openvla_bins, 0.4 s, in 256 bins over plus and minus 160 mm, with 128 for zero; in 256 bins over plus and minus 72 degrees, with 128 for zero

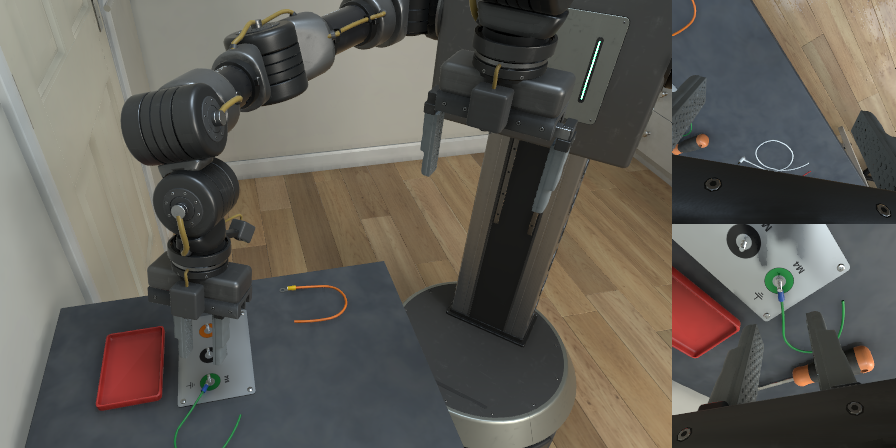R -167 157 649, -8 90 43, 98 16 -15, 34. L 153 -46 540, -1 78 62, 84 34 -42, 110. Camera 603, 1 -78 -62

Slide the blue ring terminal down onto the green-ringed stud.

129 117 127 128 128 128 80 128 128 128 128 128 128 255
